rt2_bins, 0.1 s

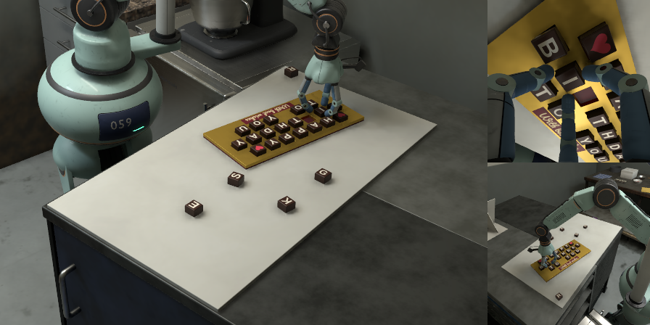R 412 400 961, -4 3 -100, 57 -82 -5, 38, tips 0 -28 147, 23 13 146, -24 13 147. Base. Camera 1744 -714 1962, -69 46 -56, 54 84 3

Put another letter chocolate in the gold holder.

0 128 128 131 128 128 128 186 128 128 128 128 128 128 128 128 128 128 128 128
